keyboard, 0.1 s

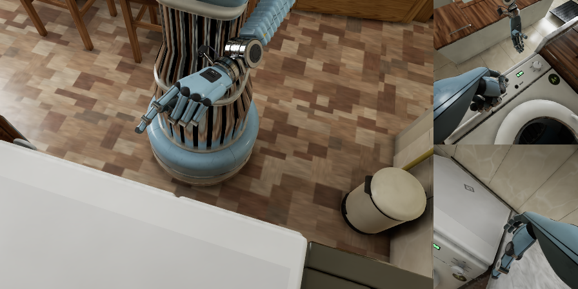R -386 379 238, 0 100 0, -29 0 -96, 108, tips 16 23 126, 25 155 127, 7 155 127, -11 156 122, -28 156 103. L -68 575 337, -41 75 -53, 46 67 59, 0, tips 34 -119 86, 32 -167 127, 6 -62 69, -10 -58 62, -22 -57 57. Camera 1316, 5 89 45, 100 -5 0

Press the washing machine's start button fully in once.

L> d1 r1 w1
